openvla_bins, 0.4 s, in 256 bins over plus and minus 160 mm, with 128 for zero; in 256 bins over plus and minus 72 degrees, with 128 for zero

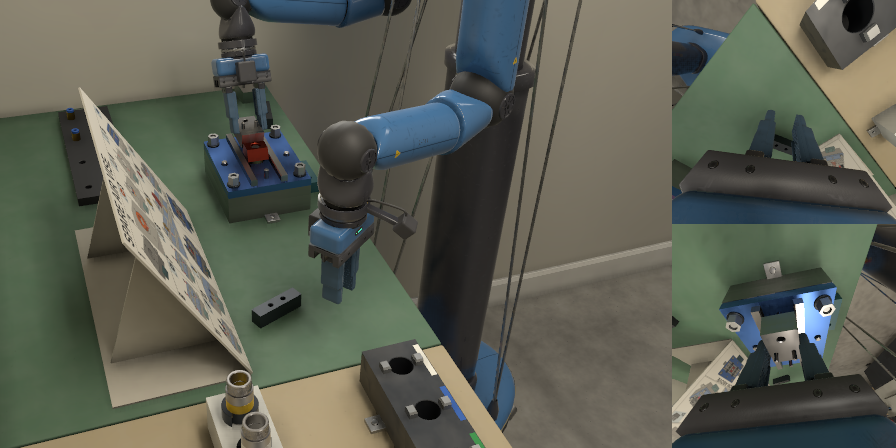R -159 -181 1525, 11 97 22, 93 -18 32, 41. L 5 89 1193, -4 82 58, -52 47 -71, 27. Base. Camera 1711, 4 -82 -58

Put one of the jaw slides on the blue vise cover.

127 134 132 128 128 128 78 128 128 128 128 128 128 72 128 128 128
